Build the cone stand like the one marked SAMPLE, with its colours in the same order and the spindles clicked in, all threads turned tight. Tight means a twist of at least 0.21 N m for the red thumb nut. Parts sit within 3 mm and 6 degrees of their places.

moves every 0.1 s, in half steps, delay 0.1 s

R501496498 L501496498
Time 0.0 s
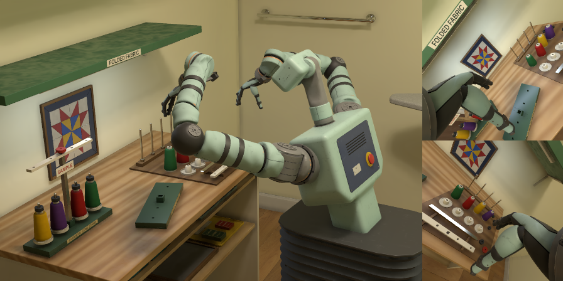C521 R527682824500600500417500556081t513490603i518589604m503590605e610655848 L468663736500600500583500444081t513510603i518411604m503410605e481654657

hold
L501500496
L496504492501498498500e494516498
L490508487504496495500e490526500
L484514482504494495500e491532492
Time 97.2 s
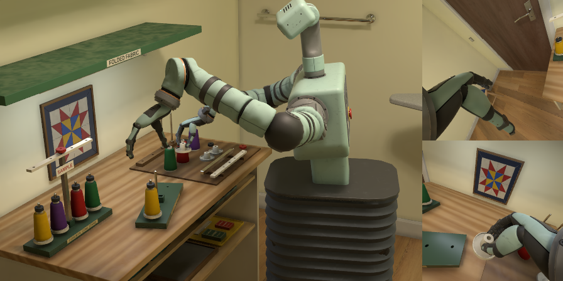C521 R466704783475587457413500550017t513525604i518555605m504554606e547680844 L459645614500600500582500557081t513510603i518411604m503410605e541628596

R475464410500466500500
R473472409500466500500
R471480408497468500500
R471486405497468500500
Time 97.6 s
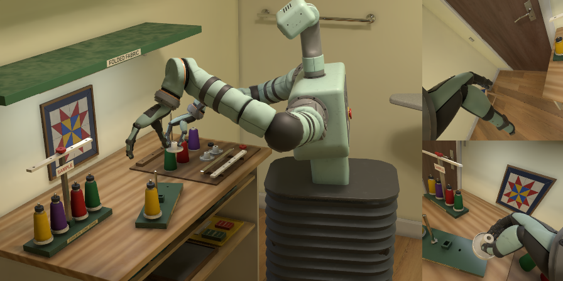C521 R460697762487587453403500526017t513525604i518555605m504554606e532678835 L459645613500600500582500557081t513510603i518411604m503410605e541629596

R471492405499468502500
R471496405499468502500
R471498408499470502500
R475498410500470500500
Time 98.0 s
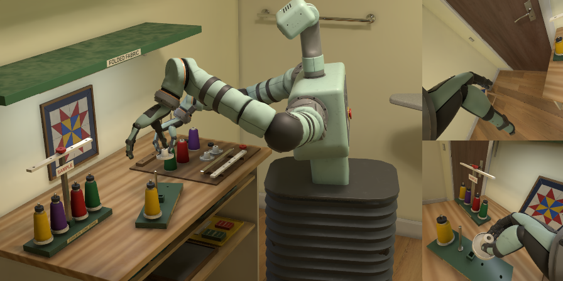C521 R453695741499587450400500502017t513525604i518555605m504554606e520677821 L459645613500600500582500557081t513510603i518411604m503410605e541629596

R479496427499476502500
R484498446499482502500
R491498467499488502500
R497498482499494502500t501509498i499495499
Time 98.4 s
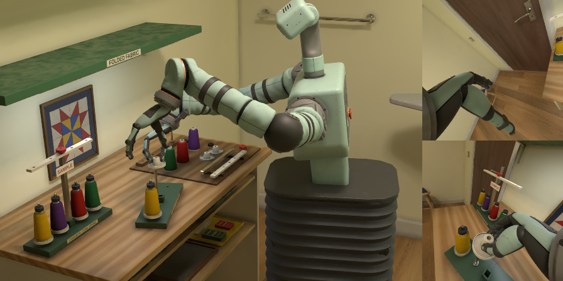C521 R449695724509587451402500482017t513525604i518555605m504554606e512675808 L459645613500600500582500557081t513510603i518411604m503410605e541629596

R499496494t501508498i499496499m500495498
hold
hold
Rt500508498
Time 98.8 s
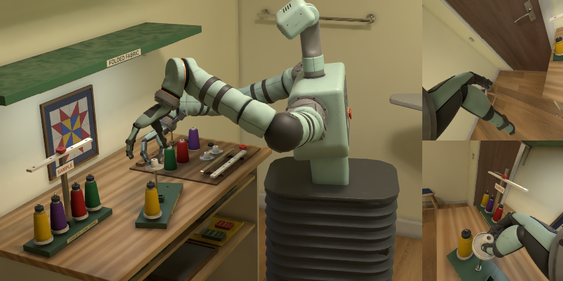C521 R448695721510587451402499480017t513525605i517555605m503554606e511675805 L459645613500600500582500557081t513510603i518411604m503410605e541629596

hold
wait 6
R506506505505500504500
R508516506511500506500
R505514504
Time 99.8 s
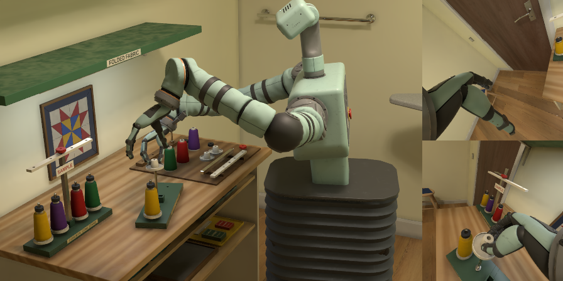C521 R448696722509588452402499480017t513525605i517555605m503554606e511675806 L459645613500600500582500557081t513510603i518411604m503410605e541629596

R500508500
R500504500
R500502500
R502502501
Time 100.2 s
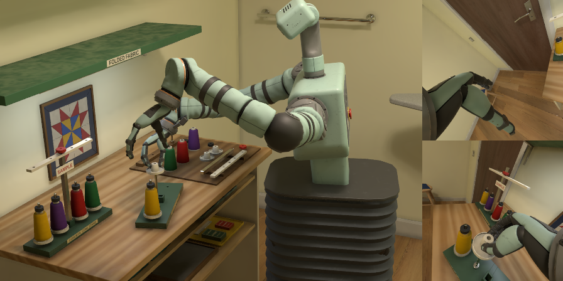C521 R448699722507589455402498480017t513525605i517555605m503554606e512676805 L459645613500600500582500557081t513510603i518411604m503410605e541629596

R503502503
R503502503
hold
hold
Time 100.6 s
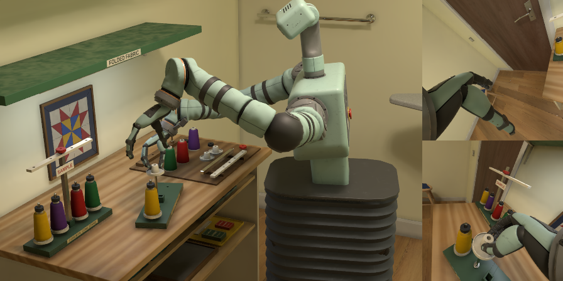C521 R448700722507589455402498480017t513525605i517555605m503553606e512676805 L459645613500600500582500557081t513510603i518411604m503410605e541629596

R503496503t499508498
R503500503
R503524503
R503554503
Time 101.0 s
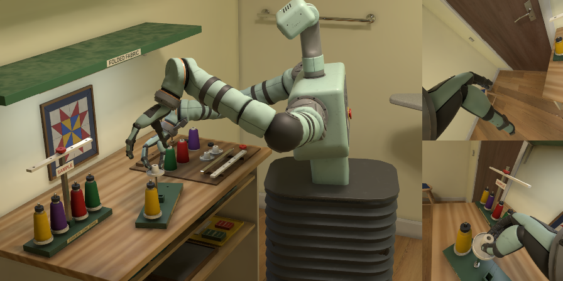C521 R448701722507589455402498480017t513525605i517555605m503553606e512677805 L459645613500600500582500557081t513510603i518411604m503410605e541629596

R502576501
R502588501
R503584503
R503570503
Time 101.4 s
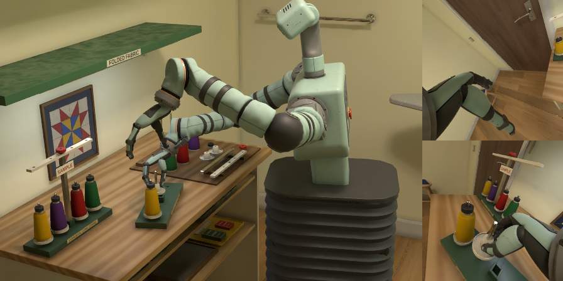C521 R448719722508589455402498480017t513525605i517555605m503553606e516685803 L459645613500600500582500557081t513510603i518411604m503410605e541629596

R504548501
R503526503t499506499i500497500m500497499
R502510501t500502500i500499500m500499500
R502502501t500499500i500501500m500501500
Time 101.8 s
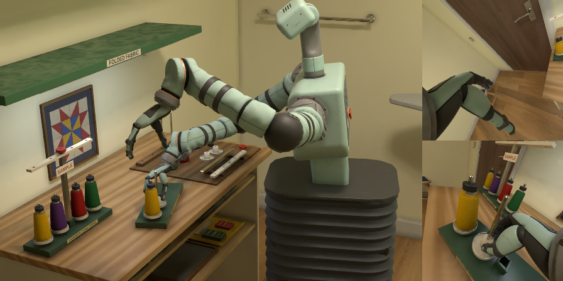C521 R448729722507589455402498480017t512524605i517555605m503554606e519690801 L459645613500600500582500557081t513510603i518411604m503410605e541629596

R502500501502500501500t500499500m500502500
Rt500498500i500502500m500503500
Rt500498500i500503500m500503500
Rt500495500i500505500m500506500
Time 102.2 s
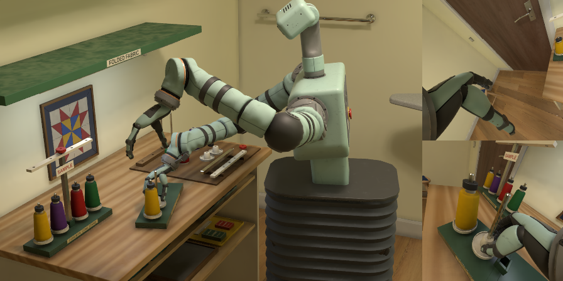C521 R448729722507589456402498480022t512522605i517557605m503556606e519690801 L459645613500600500582500557081t513510603i518411604m503410605e541628596

hold
Ri500501500
R503490505t500503499i500497500m500497499
R502464517t501509498
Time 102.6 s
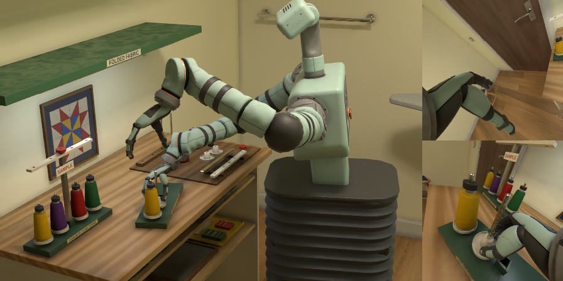C521 R448729722507589456402498480030t512518605i517560605m503561606e519690801 L459645613500600500582500557081t513510603i518411604m503410605e541629596

R499440533t501515497i500494499m500495499e491470534
R505440555500510500500t501506499i500499500m500500499
R513454570497522500500t500491501i500507500m500508500
R520472577497530500500t499481502i501513501m500512501
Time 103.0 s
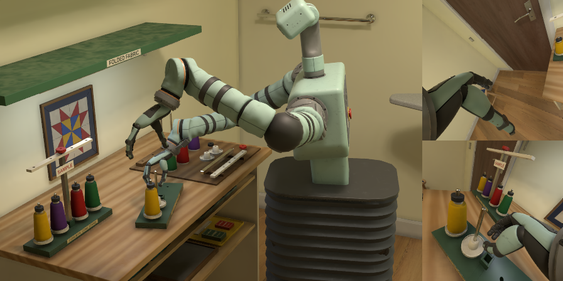C521 R448719731504589456401497485016t513529603i517557605m503557604e518686808 L459645613500600500582500557081t513510603i518411604m503410605e541628596

R525486584500536500500t499483501m500510501
R526494585500538500500i500506500
R526496585497538500500
R525496584497538500500
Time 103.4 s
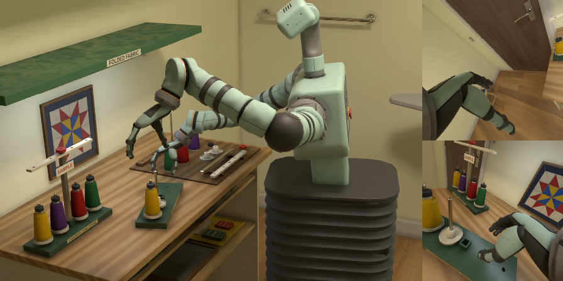C521 R453716749492589455401497512045t512511604i518569606m503569605e527689821 L459645613500600500582500557081t513510603i518411604m503410605e541629596

R525496584500538500500
R528496584500538500500
R528496584498540499500e543506532
R525498584498540499500e540504530
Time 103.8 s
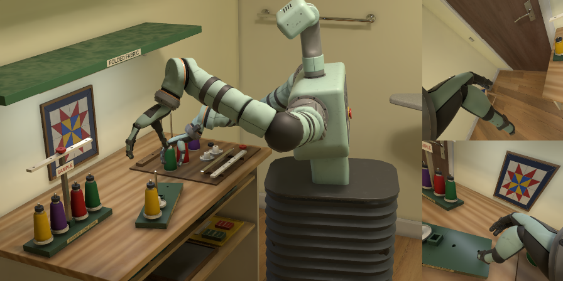C521 R458715767479588458408497540046t512510604i517569605m503569605e538692829 L459645613500600500582500557081t513510603i518411604m503410605e541629596

R525498584500538500500e541506525
R526498583500538500500e541506523
R525496584499540502500e539504521
R526496585499540502500
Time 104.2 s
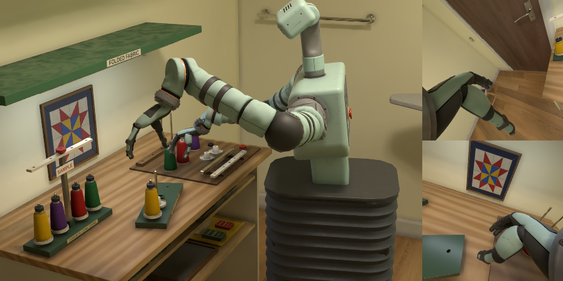C521 R462714786467588465424497565046t512510604i517569605m503569605e547693836 L459645613500600500582500557081t513510603i518411604m503410605e541628596

R528496584498538499500
R525496584498538499500
R523494583500540500500
R525492584500540500500e525500510
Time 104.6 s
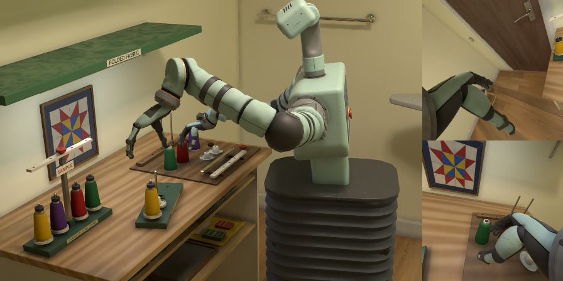C521 R467714804458587474445498584046t512510604i517569605m503569605e556694840 L459645614500600500582500557081t513510603i518411604m503410605e541628596

R525492584500538500500e526494516
R527490594500532500500
R530484603500524500500
R531480605500520500500
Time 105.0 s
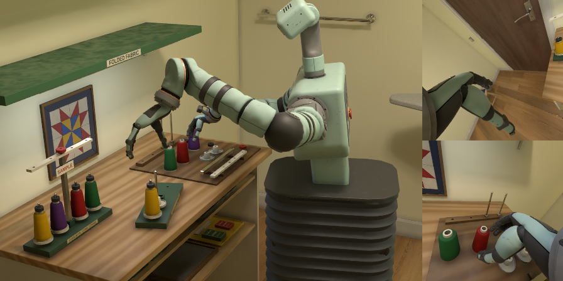C521 R472711824452587485468499595046t512510604i517569605m503569605e563692843 L459645613500600500582500557081t513510603i518411604m503410605e541629596

R531478605500520500500e542462531
R529476605500522500500e537458530
R527476604500522500500
R528478599500520500500
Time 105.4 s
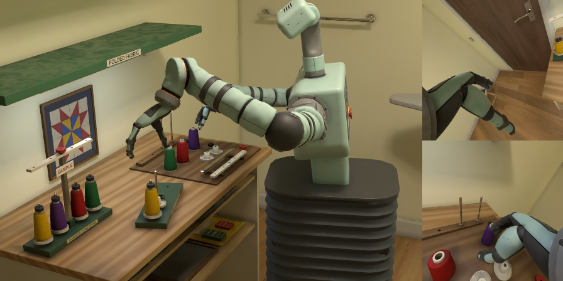C521 R478707848451587492483499599046t512510604i517569605m503569605e573684851 L459644614500600500582500557081t513510603i518411604m503410605e541628596

R524482591500518500500
R510500562500512500500
R495518529500506500500
R492516509
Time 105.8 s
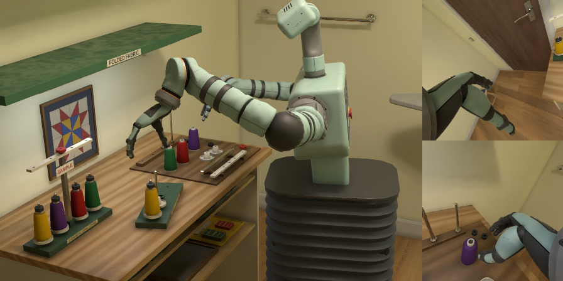C521 R481706864450587497494500600046t512510604i517569605m503569605e578679853 L459644614500600500582500557081t513510603i518411604m503410605e541628596

hold
R501498498
hold
hold
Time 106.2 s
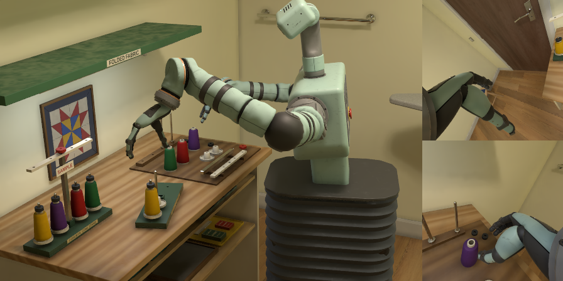C521 R480708865450587497495500600046t512510604i517569605m503569605e577680853 L459645614500600500582500557081t513510603i518411604m503410605e541628596

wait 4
R501496498
hold
R501498498
hold
hold
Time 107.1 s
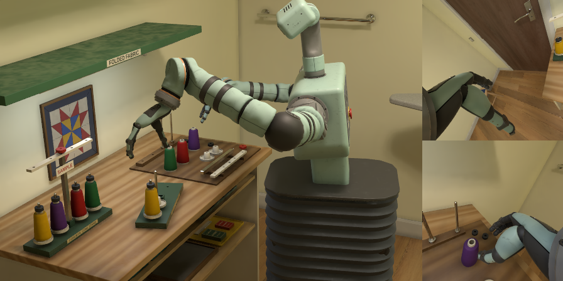C521 R480708864450587497495500600046t512510604i517569605m503569605e577680853 L459645614500600500582500557081t513510603i518411604m503410605e541628596

R487522500
R473548499
R466558498
R466556498t500504500i500497500m500497500e468524482
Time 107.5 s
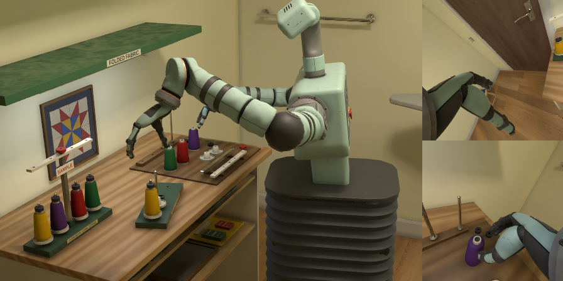C521 R476715864450587497495500600046t512510604i517569605m503569605e574683851 L459644614500600500582500557081t513510603i518411604m503410605e541628596

R476544498t500506500i500495500m500495500e476516488
R488528498i500495500m500495500
R496510499t500505500i500495500m500495500
Rt500504500i500495500m500495500
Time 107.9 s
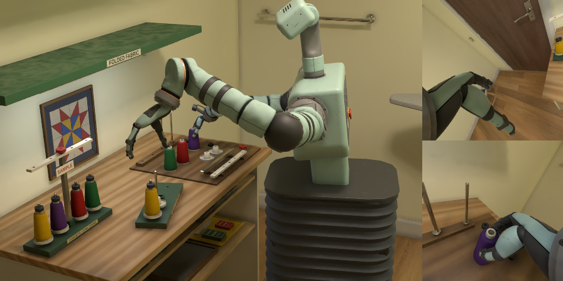C521 R471724864450587497495500600037t512515604i517564605m503564605e569688848 L459645614500600500582500557081t513510603i518411604m503410605e541629596

R503498500t500499500i500497500m500497500
Rt501504499i500497499m500499499
Rt501511498i500495499m500498499
Rt501515497i500493498m500497498
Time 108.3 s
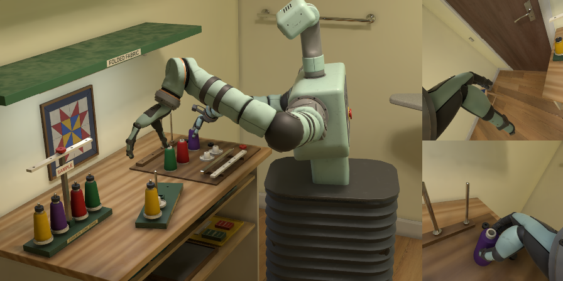C521 R471724864450587497495500600035t513515604i517562605m503562605e569688848 L459645614500600500582500557081t513510603i518411604m503410605e541629596

R501492498
R501464493500496500500i500491499m501495499
R500434484500492500500i500491499
R496420463500484500500
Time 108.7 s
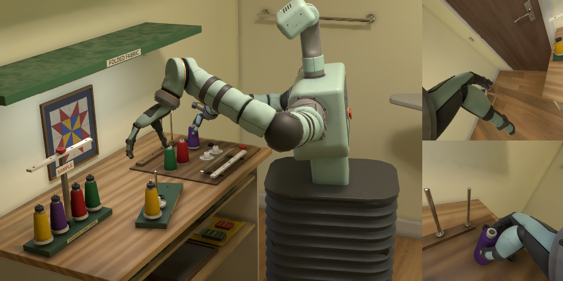C521 R471719863450587496493500600033t513517604i518562605m503562605e569687848 L459644614500600500582500557081t513510603i518411604m503410605e541629596

R492414443500476500500e490470512
R488414432500470500500e484466513
R490416430500470500500
R489422424500468500500
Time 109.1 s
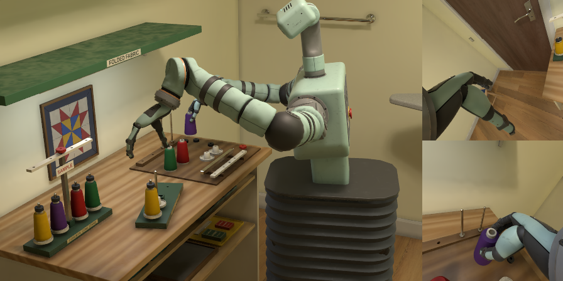C521 R469701850452587488475500597033t513517604i518561605m504562605e567681851 L459645614500600500582500557081t513510603i518411604m503410605e541628596

R487428420500468500500
R486440412499468502500
R484452405497468500500
R483468399498468499500
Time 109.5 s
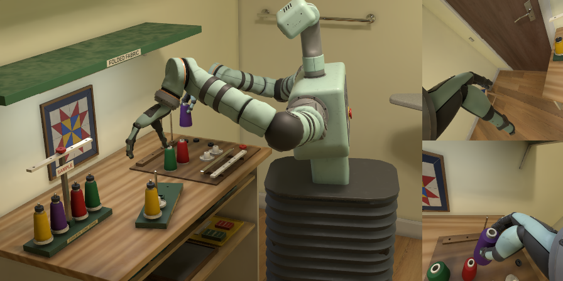C521 R466687831456587477453499588033t513517604i518561605m504562605e561676852 L459645614500600500582500557081t513510603i518411604m503410605e541628596

R483480397500468500500
R484490395499468502500
R484494395497470500500
R484496395498470499500
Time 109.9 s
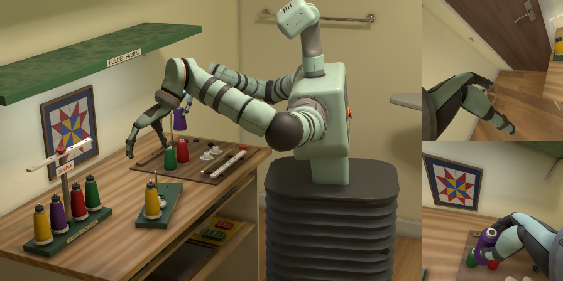C521 R462684808463587467433500575033t513517604i518561605m504562605e550677847 L459645614500600500582500557081t513510603i518411604m503410605e541628596

R484496395500470500500
R484496395499472502500
R483496397499472502500
R483496397499470502500
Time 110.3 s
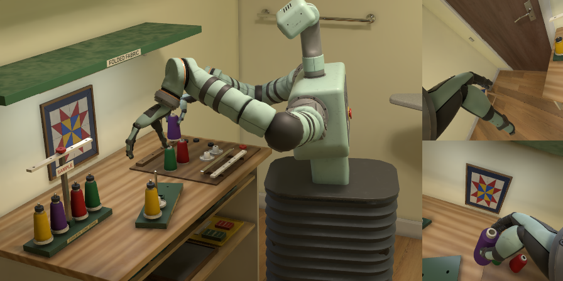C521 R458684784471587460419500558033t513517604i518561605m504562605e537679839 L459645614500600500582500557081t513510603i518411604m503410605e541628596

R484496395498470499500
R483498397498470499500
R483498397499470502500
R483496397499472502500
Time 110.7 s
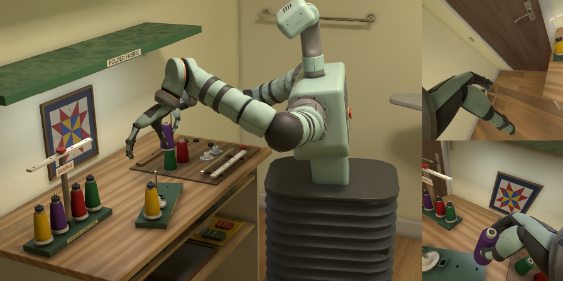C521 R454684761481587454408500538033t513517604i518561605m504562605e526680827 L459645613500600500582500557081t513510603i518411604m503410605e541628596

R485496398499472502500
R485496398497470500500
R483496399497470500500
R486496409499474502500
